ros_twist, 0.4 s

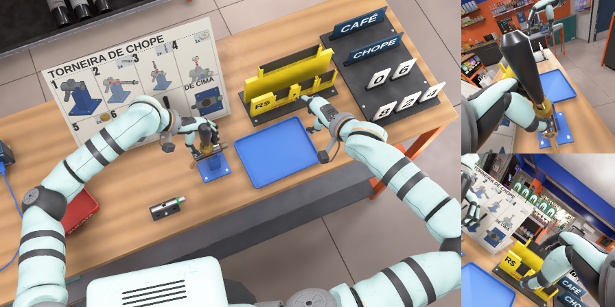R 527 -288 1079, 26 32 -91, 88 32 36, 40, tips 13 3 104, 13 76 105, 6 36 63. L 491 -50 996, -38 -26 -89, -58 81 1, 40, tips 12 -13 104, 17 -66 105, 3 -66 105. Base. Camera 18 -85 2197, 35 -2 -94, -5 -100 0

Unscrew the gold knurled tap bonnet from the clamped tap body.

right_twist: {linear: {x: 0.000, y: -0.001, z: -0.001}, angular: {x: 0.00, y: 0.00, z: 0.00}}
right_gripper: {position: 0.040}
right_thumb: {thumb_x: 0.000, thumb_y: 0.000, thumb_z: 0.000}
right_index: {index_x: 0.000, index_y: 0.000, index_z: 0.000}
right_middle: {middle_x: 0.000, middle_y: 0.000, middle_z: 0.000}
left_twist: {linear: {x: -0.002, y: -0.002, z: 0.001}, angular: {x: -0.02, y: 0.00, z: -0.83}}
left_gripper: {position: 0.016}
left_thumb: {thumb_x: 0.002, thumb_y: -0.019, thumb_z: 0.002}
left_index: {index_x: 0.000, index_y: 0.018, index_z: -0.001}
left_middle: {middle_x: 0.001, middle_y: 0.013, middle_z: 0.000}
cmd_vel: {linear: {x: 0.000, y: 0.000}, angular: {z: 0.000}}
